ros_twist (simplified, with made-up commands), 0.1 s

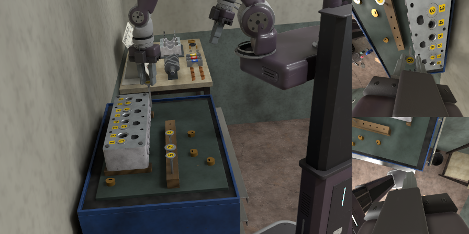R 344 160 272, 2 40 -92, 100 -4 0, 0. L 251 492 228, -1 1 -100, 76 66 0, 27. Base. Camera -854 950 736, 78 -39 -48, -48 -87 -8

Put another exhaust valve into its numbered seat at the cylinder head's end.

right_twist: {linear: {x: 0.003, y: 0.000, z: -0.001}, angular: {x: 0.00, y: 0.00, z: 0.00}}
right_gripper: {position: 0.000}
left_twist: {linear: {x: 0.223, y: 0.048, z: 0.008}, angular: {x: -0.02, y: -0.04, z: 0.00}}
left_gripper: {position: 0.001}
cmd_vel: {linear: {x: 0.000, y: 0.000}, angular: {z: 0.00}}
